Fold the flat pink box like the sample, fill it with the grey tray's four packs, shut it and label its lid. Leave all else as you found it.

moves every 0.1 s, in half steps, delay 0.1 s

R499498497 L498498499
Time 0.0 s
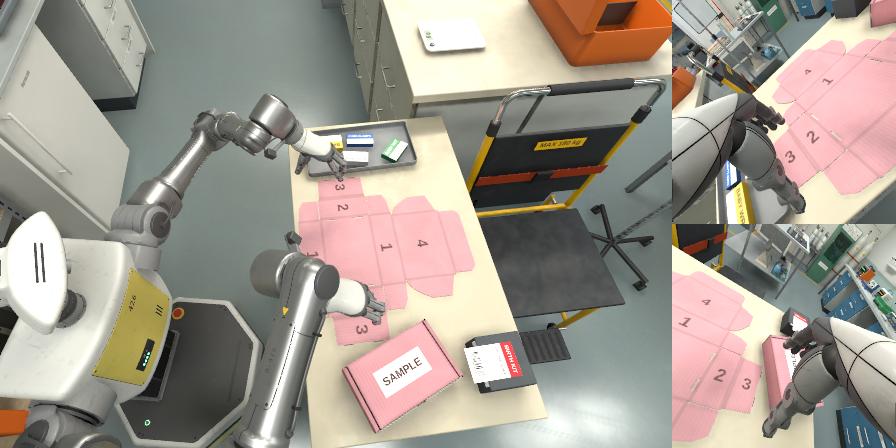C561 R505685309500600500600500494104t509490633i525612635m507613635r489613631e461645225 L486707410500600500400500506104t509510633i525388635m507387635r489387631e402709452

R498496499 L498496499
R496488499e501492503 L497488497e503490499
R496476499e501480503 L497476497e502478501
R497466497e502470501 L496466499e500468500
R499458497e501464503 L498458499e503462499
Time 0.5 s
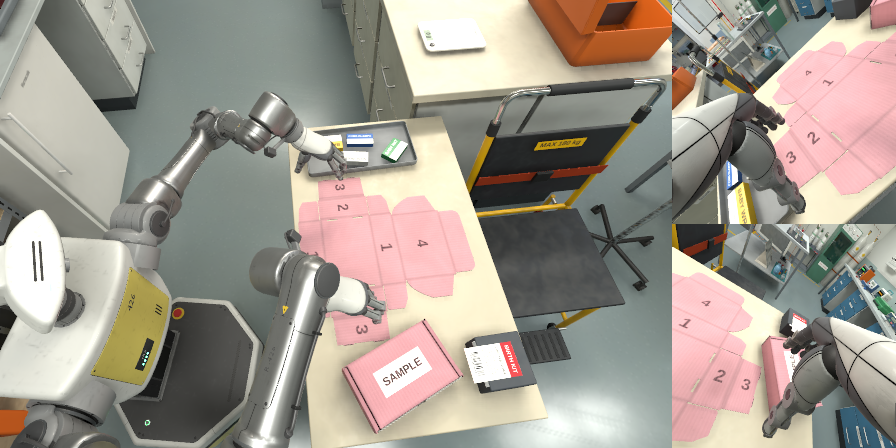C561 R505683309500600500600500494104t509490633i525612635m507613635r489613631e461642225 L486705410500600500400500506104t509510633i525388635m507387635r489387631e403707452

R499450497e500460504 L498448499e504454500
R498452499e500460504 L499450497e504454500
R496454499e501460503 L499452497e503456499
R496456499e501460503 L498456499e500458500
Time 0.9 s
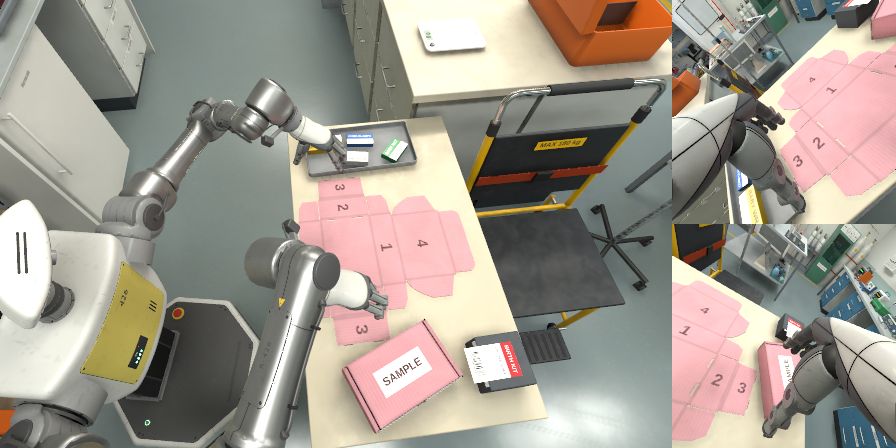C561 R505672309500600500600500494104t509490633i525612635m507613635r489613631e461631225 L486694410500600500400500506104t509510633i525388635m507387635r489387631e403695452

R497460497e502462501 L496458499e500462500
R499460497e502462501 L496458499e501462498
R499456497e503460503 L499456497e503458499
R496454499e503460503 L499454497e502456501
